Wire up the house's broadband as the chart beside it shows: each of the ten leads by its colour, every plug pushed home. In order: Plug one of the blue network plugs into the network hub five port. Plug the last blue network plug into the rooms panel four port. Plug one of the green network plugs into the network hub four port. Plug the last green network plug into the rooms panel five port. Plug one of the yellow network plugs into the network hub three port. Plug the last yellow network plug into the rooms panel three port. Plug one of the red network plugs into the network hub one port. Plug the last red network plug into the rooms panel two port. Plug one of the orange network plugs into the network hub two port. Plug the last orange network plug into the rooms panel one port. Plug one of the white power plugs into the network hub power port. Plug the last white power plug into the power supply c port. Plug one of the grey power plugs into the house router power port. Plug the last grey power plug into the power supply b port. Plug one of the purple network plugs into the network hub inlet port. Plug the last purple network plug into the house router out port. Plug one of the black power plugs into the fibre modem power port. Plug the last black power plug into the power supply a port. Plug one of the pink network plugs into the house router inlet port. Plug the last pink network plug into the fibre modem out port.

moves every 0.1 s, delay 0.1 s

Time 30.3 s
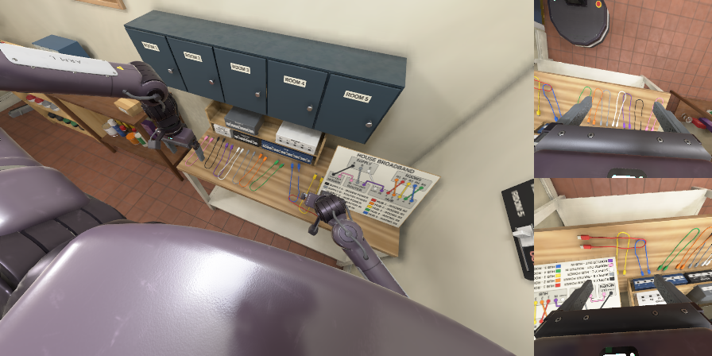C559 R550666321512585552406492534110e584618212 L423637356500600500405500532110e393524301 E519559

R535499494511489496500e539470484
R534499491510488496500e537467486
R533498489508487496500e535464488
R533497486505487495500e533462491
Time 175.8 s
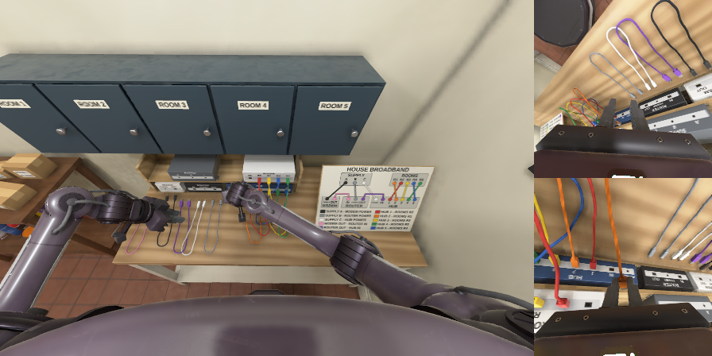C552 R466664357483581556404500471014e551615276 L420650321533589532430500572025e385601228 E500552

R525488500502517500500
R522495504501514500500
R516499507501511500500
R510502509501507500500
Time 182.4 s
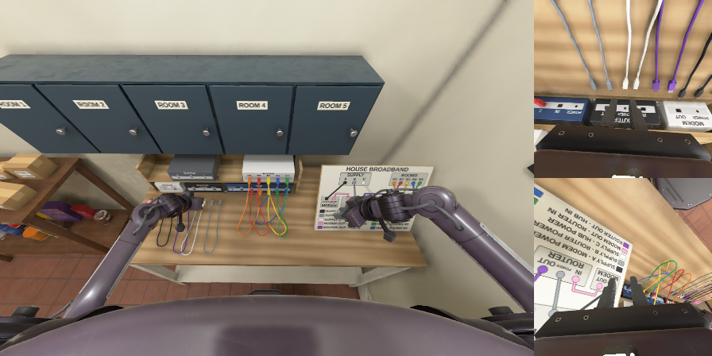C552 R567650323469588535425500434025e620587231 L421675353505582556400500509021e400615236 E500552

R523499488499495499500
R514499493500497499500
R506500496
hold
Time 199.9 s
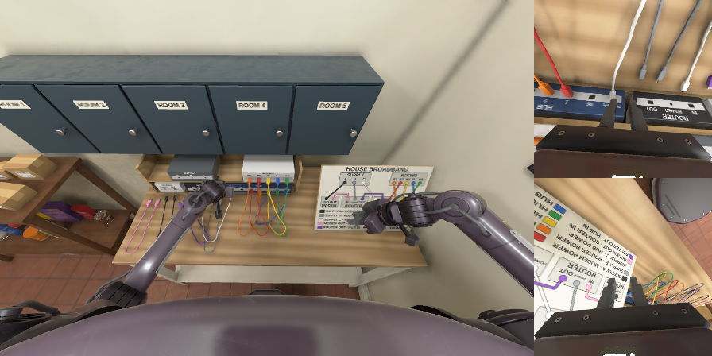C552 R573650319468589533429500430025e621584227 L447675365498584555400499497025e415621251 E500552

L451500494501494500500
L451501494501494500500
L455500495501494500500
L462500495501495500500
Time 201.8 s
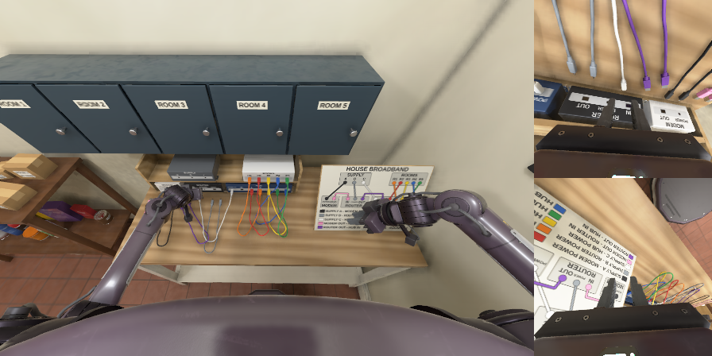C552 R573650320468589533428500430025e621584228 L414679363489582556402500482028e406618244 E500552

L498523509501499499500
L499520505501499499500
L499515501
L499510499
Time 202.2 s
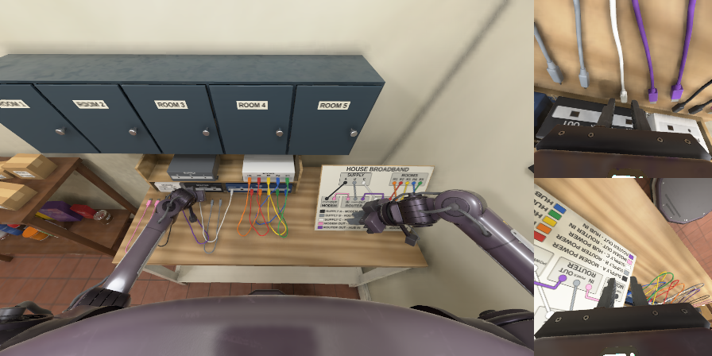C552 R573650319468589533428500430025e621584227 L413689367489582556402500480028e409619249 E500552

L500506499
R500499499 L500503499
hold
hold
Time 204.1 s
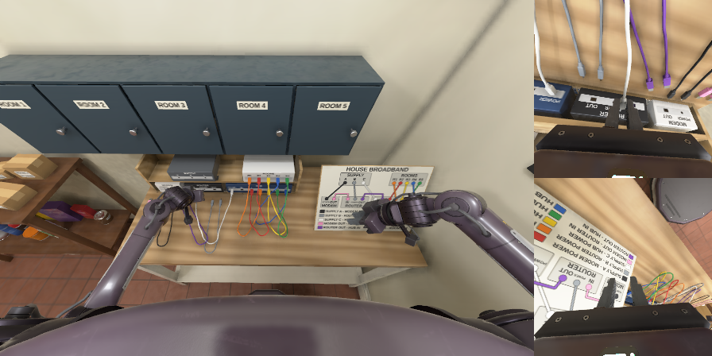C552 R574650319468589533428500430025e621584227 L418674358493582556401500488011e406618241 E500552

L521468497499509500500
L518474507499507500500
L513481514499505499500
L507489516499503499500
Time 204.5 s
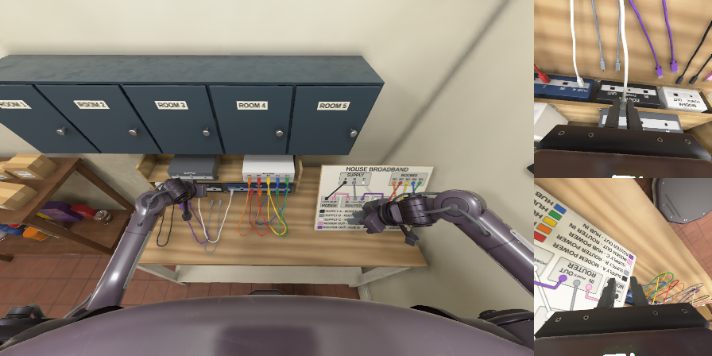C552 R574650320468589533428500430025e621584228 L426661358499583556400500498011e408620241 E500552

L503495514500502500500
L501499510
L500500505
hold
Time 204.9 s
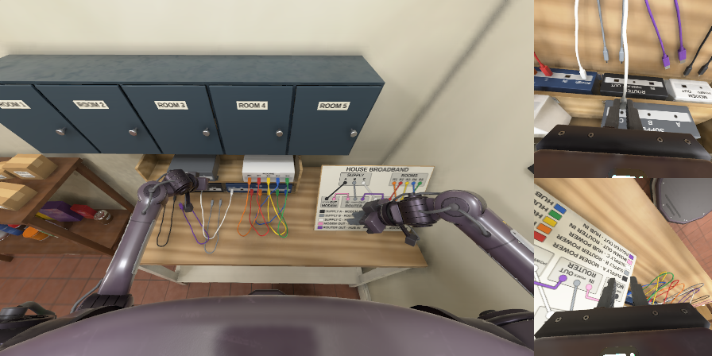C552 R574650319468589533428500430025e621584227 L428660364500583555400500501011e411620248 E500552

L499499500
hold
hold
L499499503499500500500
L499499507498500499500
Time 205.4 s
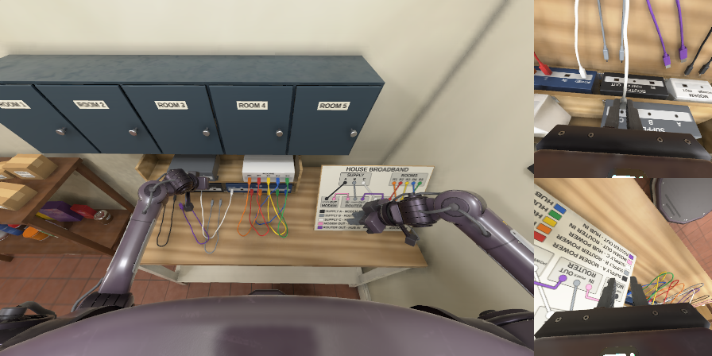C552 R573650319468589533428500430025e621584227 L428660364500583555400500501011e411620248 E500552

L500499508498500499500
L500499507499500500500
L500499505
L500500504
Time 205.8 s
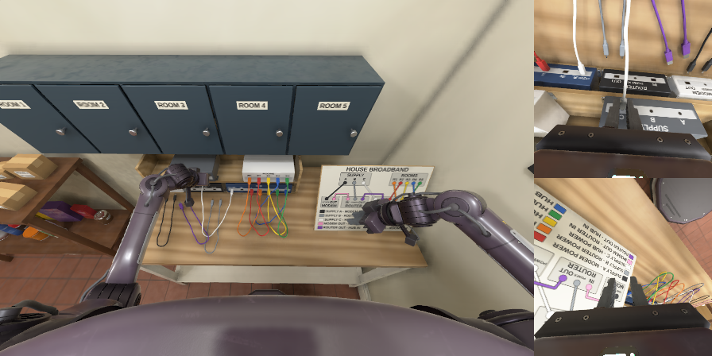C552 R574650319468589533428500430025e621584227 L428659368501585553400500501011e413620253 E500552

L500500507
L500500509
L500500510
L499500509
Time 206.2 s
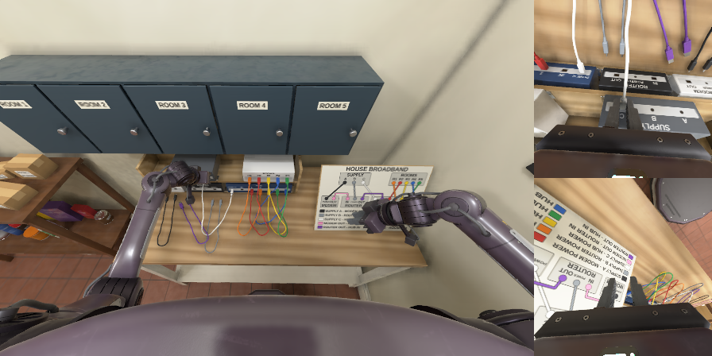C552 R574650320468589533428500430025e621584228 L428659371501585553400500501011e414619257 E500552

L499500507
hold
L499500506
L499500505
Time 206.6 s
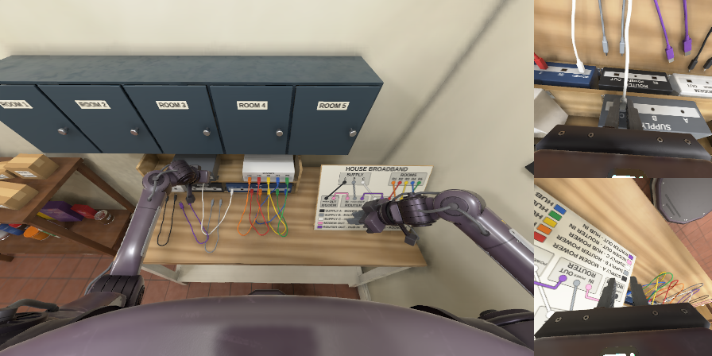C552 R573650320468589533428500430025e621584229 L428659372501585552400500501011e414619258 E500552

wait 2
L500500505
hold
L500499504
L500499502501500500500
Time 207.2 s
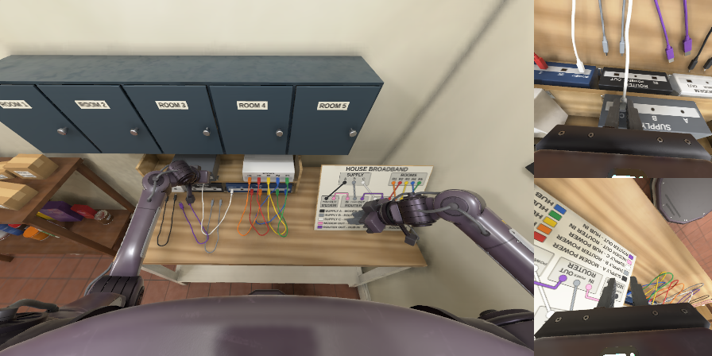C552 R574650320468589533428500430025e621584229 L428659371500585552400500501011e414619258 E500552

L499499499500500500515
L499499498500500500511
hold
hold
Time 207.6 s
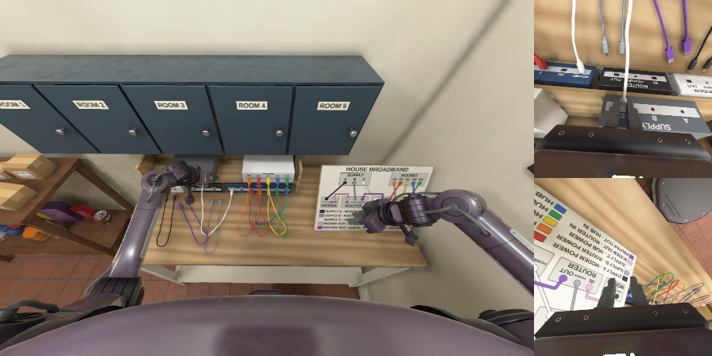C552 R574650319468589532428500430025e621584227 L428659370500585552400500501011e414619256 E500552

hold
hold
hold
hold
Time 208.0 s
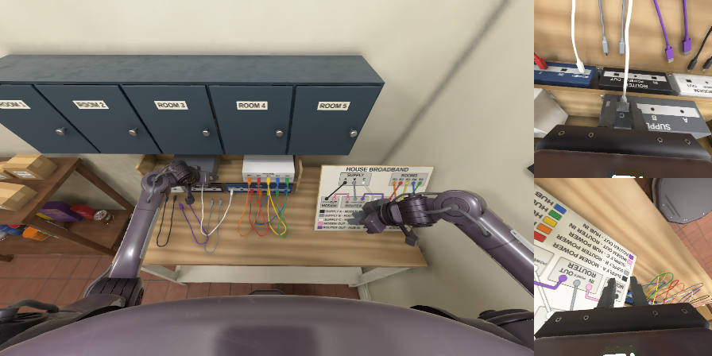C552 R573650319468589533428500430025e621584227 L428659370500585552400500501022e414619256 E500552

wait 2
L499490490501500499500
L497481480504500499503
L494484475508500500500
L491493474511501500500
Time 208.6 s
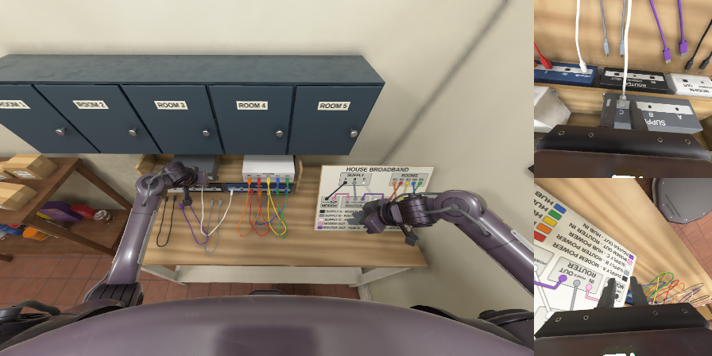C552 R573650319468589532428500430025e621584227 L427655365501584554400501501022e414620251 E500552

L491503475513502499500
L491512478514501499500
L494521484512501500500
L498526491508501500500
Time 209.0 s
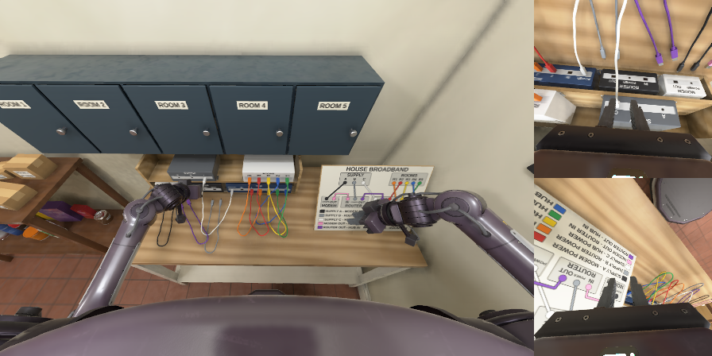C552 R574650320468589533428500430025e621584228 L424656356502573569400501502025e404618231 E500552

L503530497504500500500
L509531501
L512525502
L513519500
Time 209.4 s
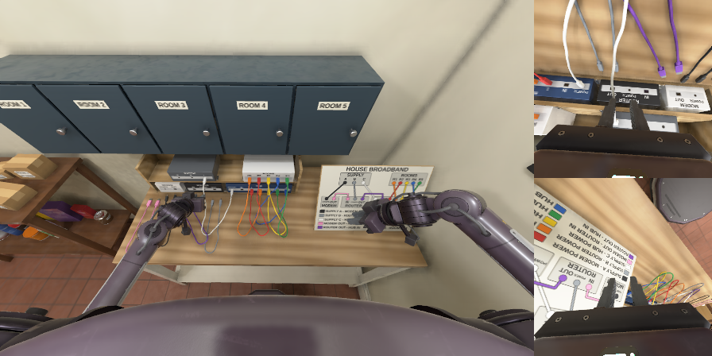C552 R574650320468589533428500430025e621584228 L425669354503567574400501503025e404617226 E500552

L511513499
L508507499
L504502499
hold
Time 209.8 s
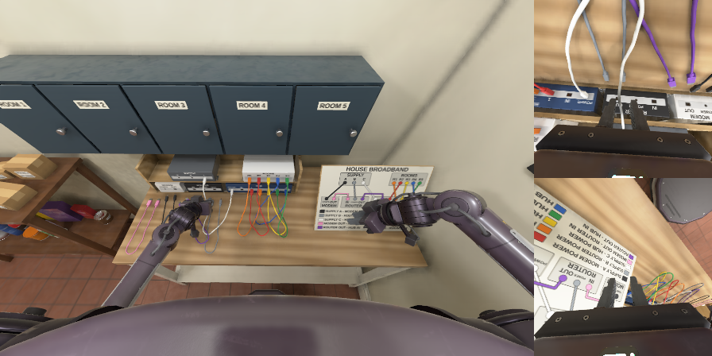C552 R574650320468589533428500430025e621584228 L430675354503567574400501503025e407619227 E500552

hold
hold
L501512506501499500496
L502524512501497501500
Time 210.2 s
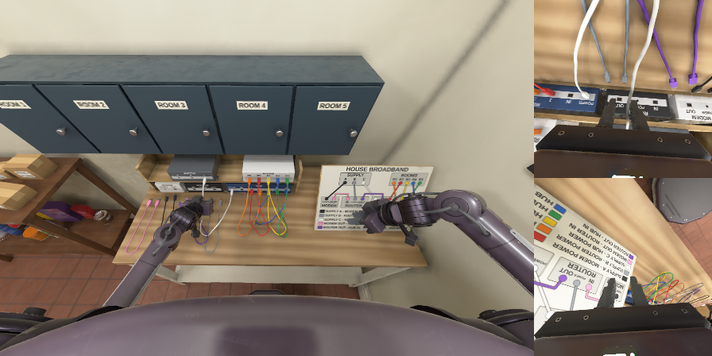C552 R574650320468589533428500430025e621584228 L430675355503567574400501503025e408619227 E500552

L502526512500496501500
L501523509500497500500
L500520504
L500516501
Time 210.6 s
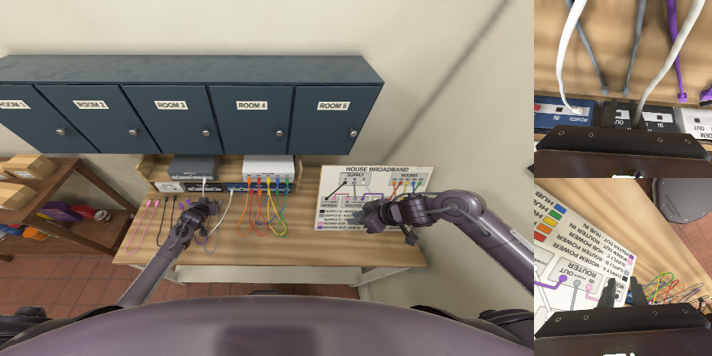C552 R573650319468589533428500430025e621584227 L431687359499567574400500498021e413622234 E500552

L500511499
L500506500
hold
L499500499
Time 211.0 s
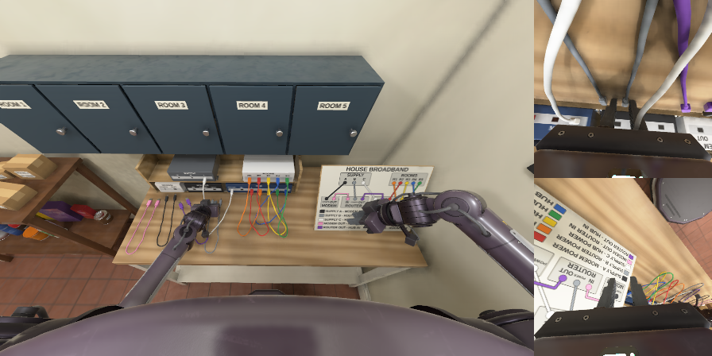C552 R573650319468589533428500430025e621584227 L432691360499567574400500499021e415623236 E500552

L499500499500499500479
hold
hold
L499499499
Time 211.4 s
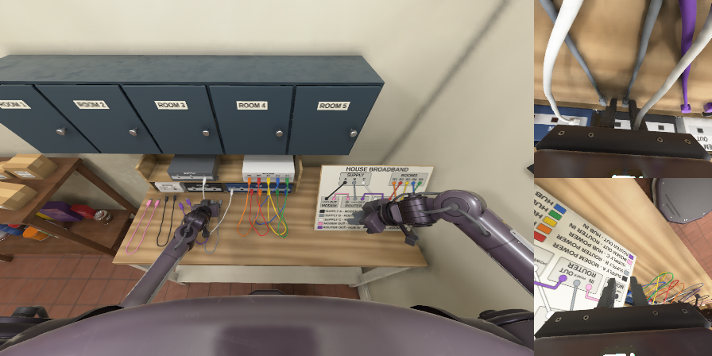C552 R573650319468589533428500430025e621584227 L431691360498567574400500498013e415623236 E500552

hold
hold
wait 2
L495488498500501500500e490497498
L489477497500502500500
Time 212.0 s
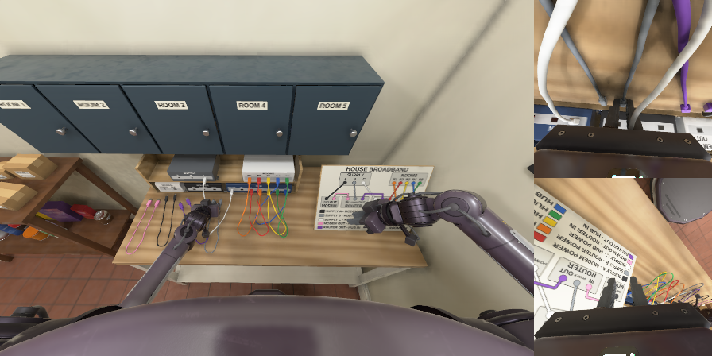C552 R573650319468589533428500430025e621584227 L431691360498567574400500498011e415623236 E500552

L483477498500502500500
L480482499501502500500
L480488503
L483494507500501500500
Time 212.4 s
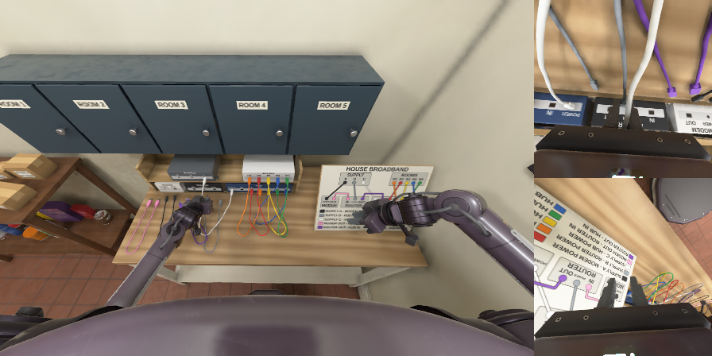C552 R573650319468589533429500430025e621584228 L425682359500567575400500500011e408620233 E500552

L490499509
L495502510
L499502508
L500501504
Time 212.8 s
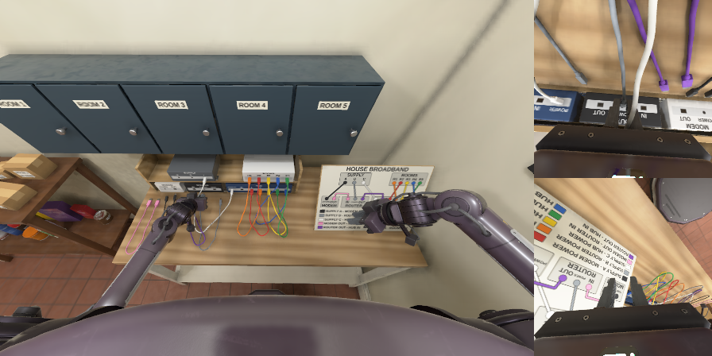C552 R574650320468589533428500430025e621584227 L420682363501567574400500501011e407619236 E500552

L500500501
hold
hold
hold
L499500504500500499500
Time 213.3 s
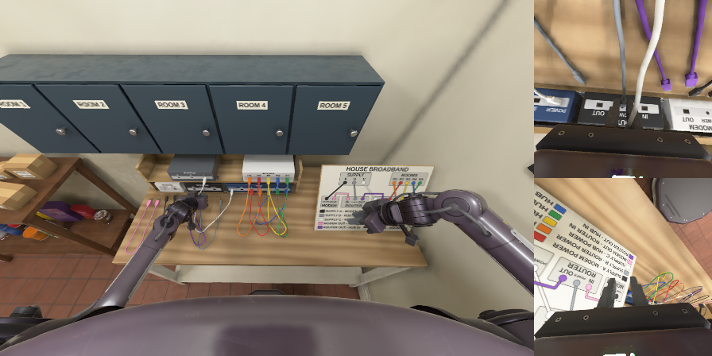C552 R574650319468589533428500430025e621584227 L420682364501567575400500501011e408620238 E500552

L499500508
L500499509
L500500507499501500500
L500499506
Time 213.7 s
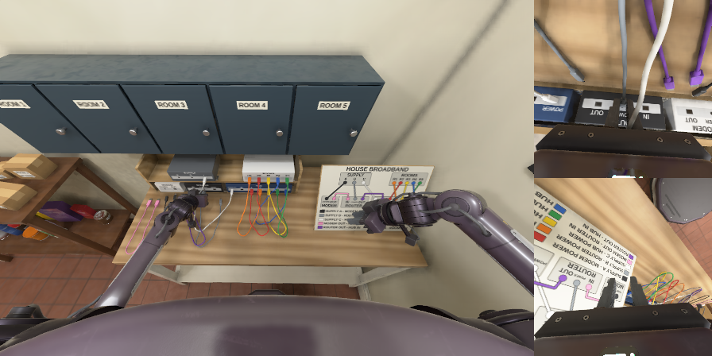C552 R574650319468589533428500430025e621584227 L420682367501567575400500501011e408620240 E500552

L499499505
hold
hold
hold
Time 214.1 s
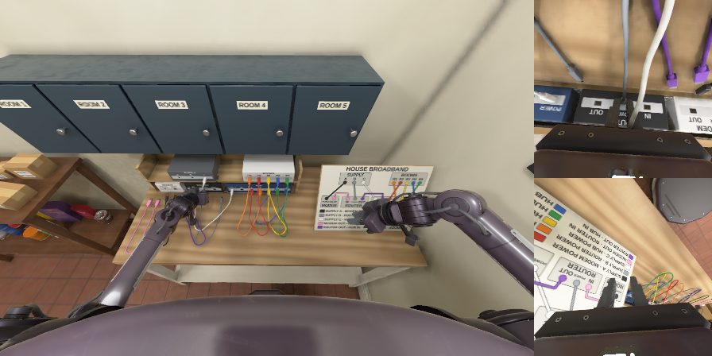C552 R573650320468589533428500430025e621584228 L420682369502568574400500502011e409620243 E500552

L499500505
L499500507
L499500508
L499500509
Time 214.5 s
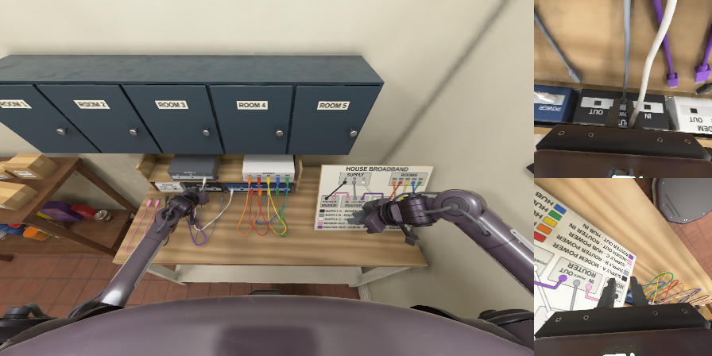C552 R573650320468589533428500430025e621584228 L420682370502568574400500502011e409620244 E500552

L499500508
hold
L499499504
L499499503
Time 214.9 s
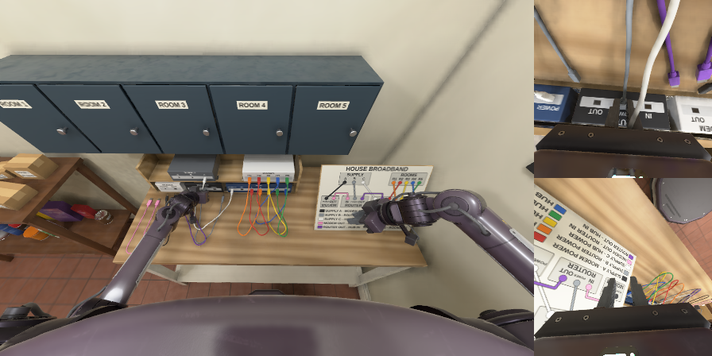C552 R573650320468589533428500430025e621584229 L420682372502568574400500502011e409620246 E500552

hold
hold
L500499500
L500499497
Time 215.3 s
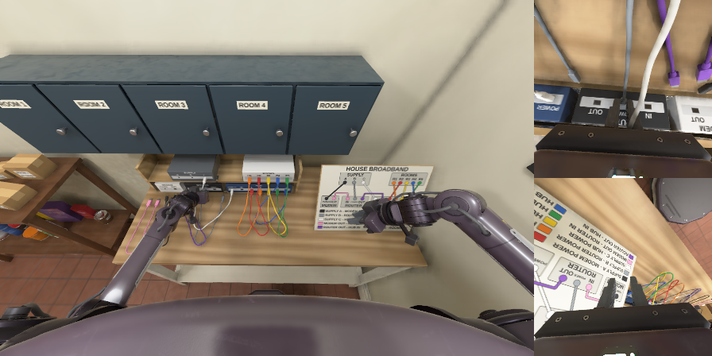C552 R574650320468589533428500430025e621584228 L420682371502568574400500502011e409620245 E500552

hold
L500499497
hold
hold
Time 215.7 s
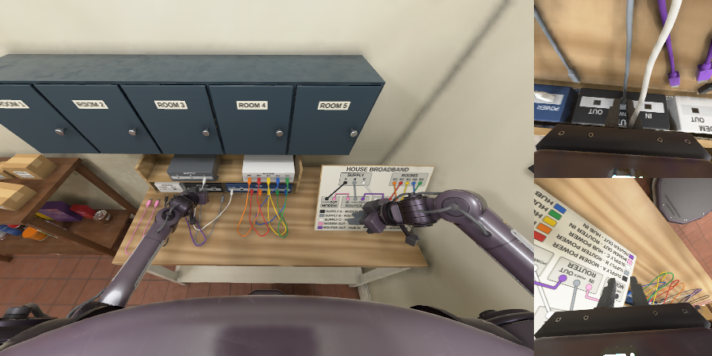C552 R574650319468589532428500430025e621584227 L420682370502567574400500502011e409620243 E500552

L500499498
L500500499500500499515
L500500499500500499511
hold
hold
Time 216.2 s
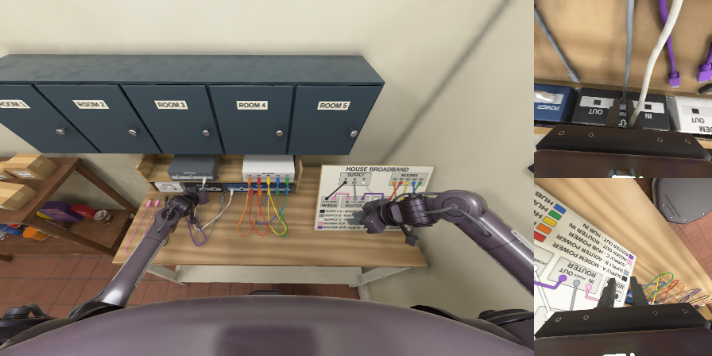C552 R573650319468589533428500430025e621584227 L420682370502567574400501502011e409620243 E500552

hold
hold
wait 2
L499488488
L499477477
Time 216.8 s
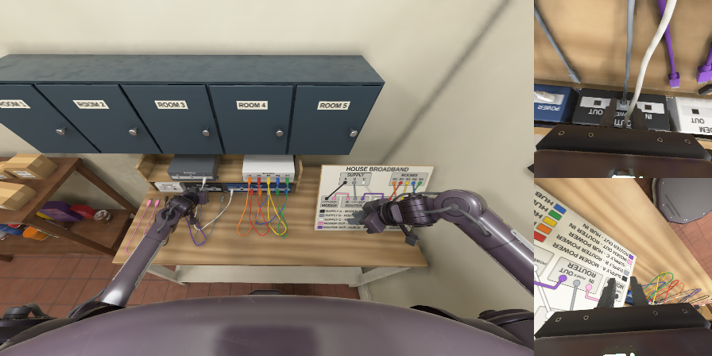C552 R574650319468589533428500430025e621584227 L420682370502567574400501502022e409620243 E500552

L499471475
L499469479
L499467484
L500465487
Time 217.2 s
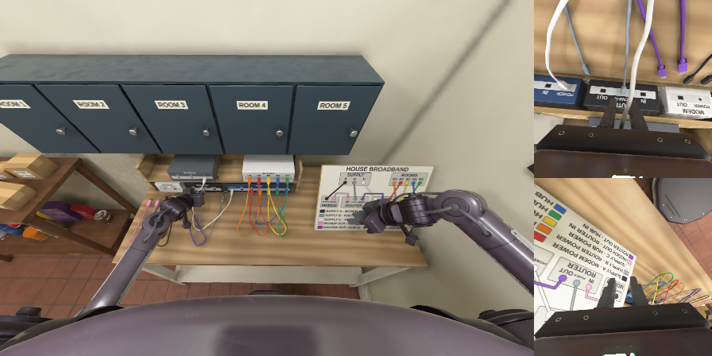C552 R574650319468589533429500430025e621584228 L420671361502567574400501502022e404618233 E500552

L500463489
L500462490e491494494
L502462489499500500500
L505464488499500500506
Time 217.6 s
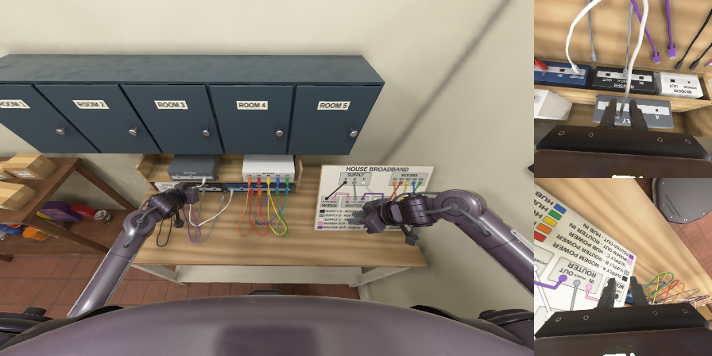C552 R574650319468589533428500430025e621584227 L420655356502567574400501502022e401615227 E500552

L510471487497499500500
L516481488495498500500
L523497492494497500500
L527513497492496500500
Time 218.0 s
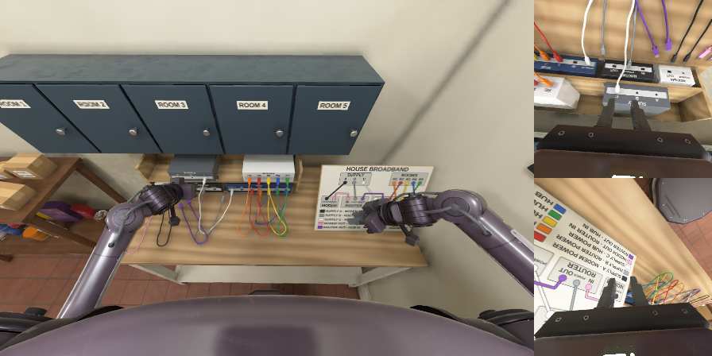C552 R574650320468589533428500430025e621584228 L425643351501571571400501500028e402616228 E500552

L526528503492496500500
L524537509493497500500
L519543512495498500500
L515543514496498500500
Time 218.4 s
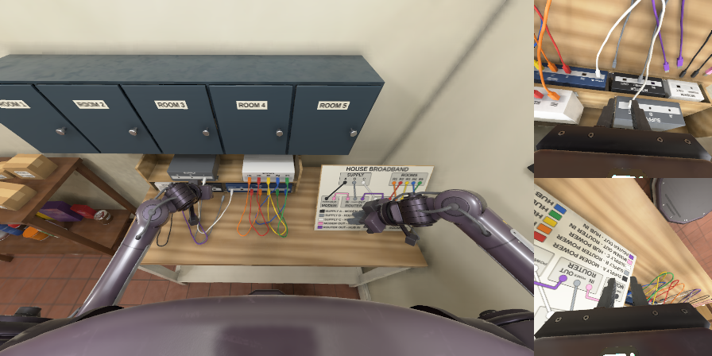C552 R573650320468589533428500430025e621584228 L436654352497578562400500495028e405618236 E500552

L511539514497498500500
L509533512498499500500
L506524508
L504515505499500500500
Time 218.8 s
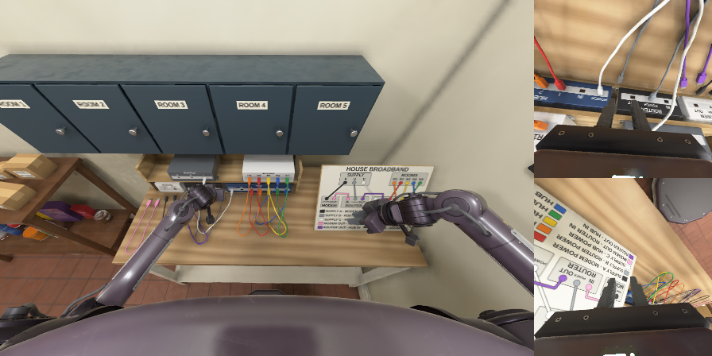C552 R573650319468589533428500430025e621584227 L442671358495581558400500492028e407619245 E500552

L501507502
hold
hold
L500499499
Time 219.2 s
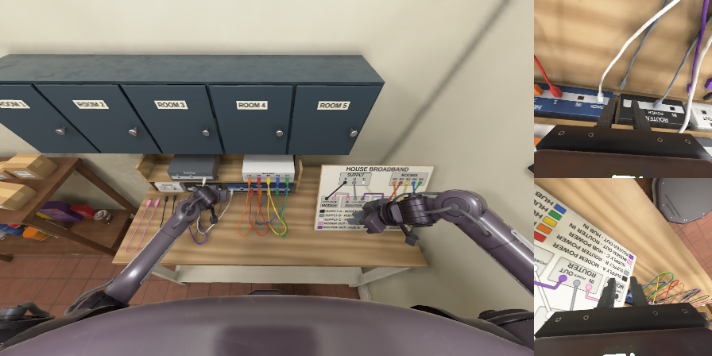C552 R573650319468589533428500430025e621584227 L443675360495582557400499492028e409619247 E500552

L500501500
L500511506500502504500
L500521511500504508500
L499524512500504508500
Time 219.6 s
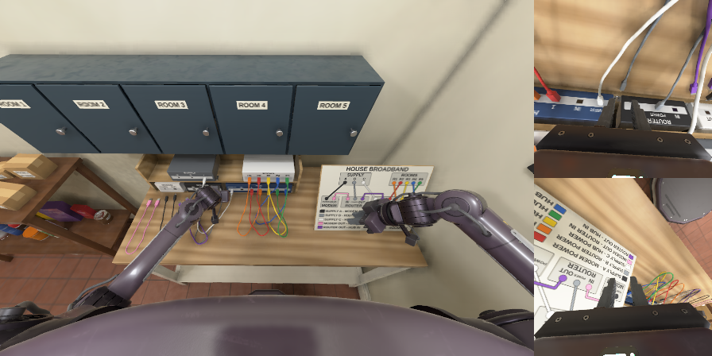C552 R573650320468589533428500430025e621584228 L443679362493582557400495494028e409619249 E500552

L499522509500504506500
L499518505500502504500
L499515501500501502500
L499510499
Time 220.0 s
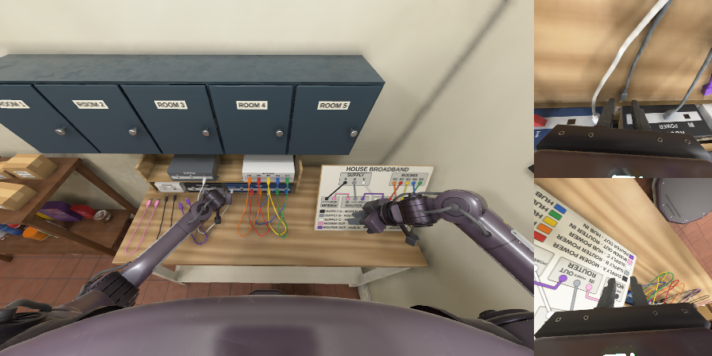C552 R573650319468589533428500430025e621584227 L443688366488581557401487498028e411618256 E500552

L499506499
hold
hold
L500499499500500500472
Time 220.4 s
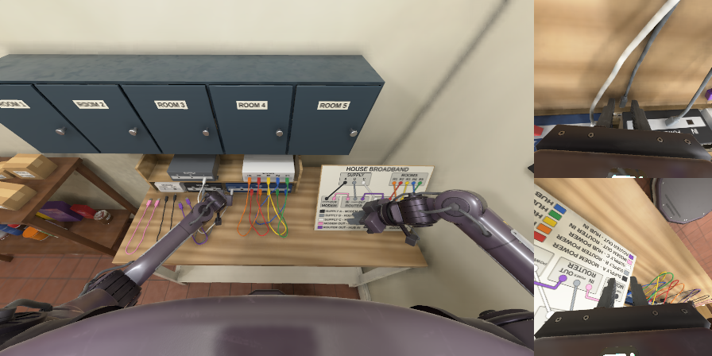C552 R573650319468589533428500430025e621584227 L443691366488581557401487499028e411618257 E500552

hold
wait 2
L499500499
hold
hold
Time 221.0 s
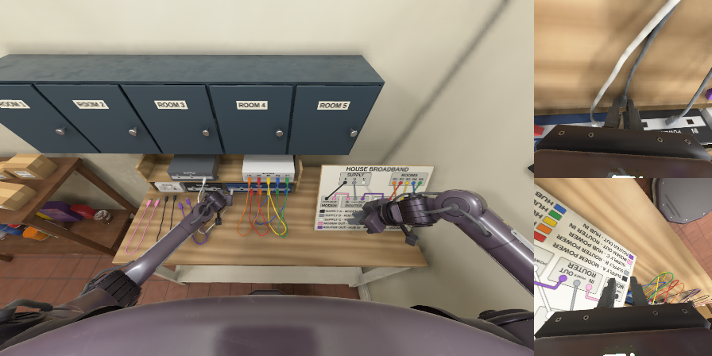C552 R573650319468589533428500430025e621584227 L443690366488581557401486499011e411618257 E500552

hold
hold
hold
L498484498
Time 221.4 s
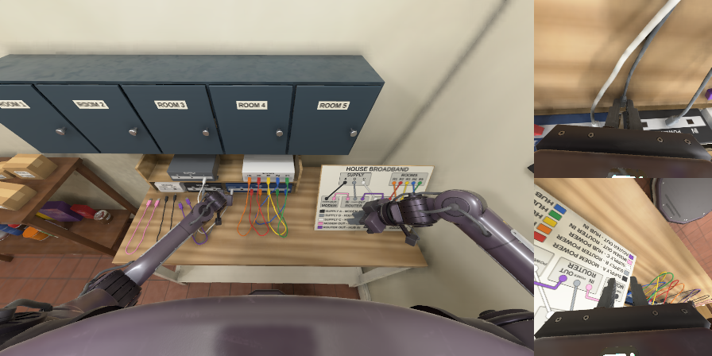C552 R573650319468589533428500430025e621584227 L443690366488581557401487499011e411618257 E500552

L497468497e489496495
L495458494500500499500e487496491
L492456491
L490453488500500499500
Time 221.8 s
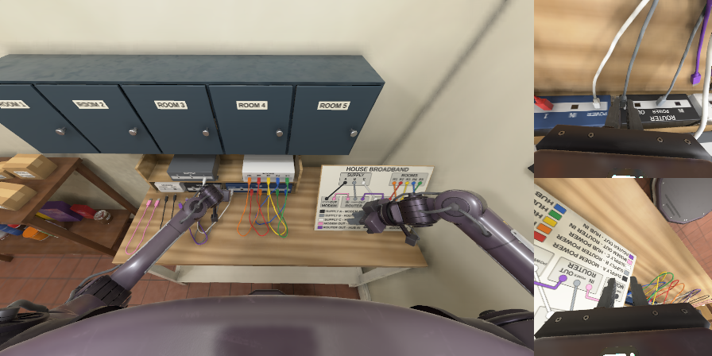C552 R573650319468589533428500430025e621584227 L442677364489581557401487499011e407617254 E500552

L488451486500500498500
L484451486500500498500
L481454486500500497500
L475458487500500497500
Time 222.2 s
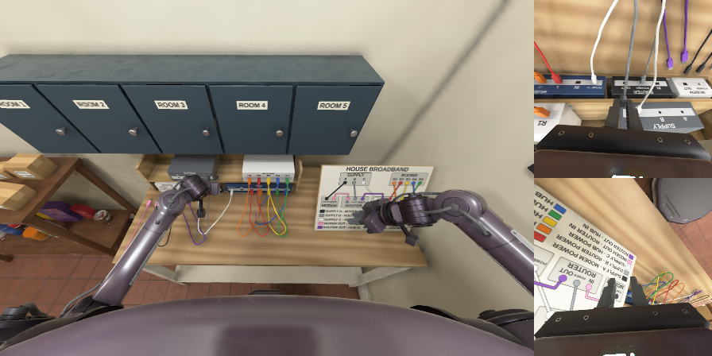C552 R573650319468589533428500430025e621584227 L435653358492581558400491499011e410620243 E500552

L469465489500501496500e543516497
L466480492499501496500
L467496496499500496500
L472513503500500496500
